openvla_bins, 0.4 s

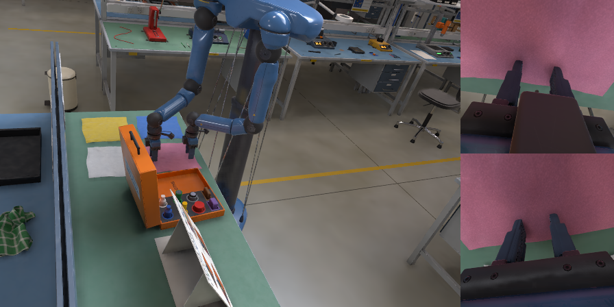R -403 15 1922, -14 80 58, 36 59 -72, 38. L -222 2 2001, -15 80 58, -36 -59 72, 44. Base. Camera 1978, 18 -81 -56

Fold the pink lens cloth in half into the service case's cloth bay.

128 128 128 128 128 129 102 128 128 128 128 128 128 100 128 128 128
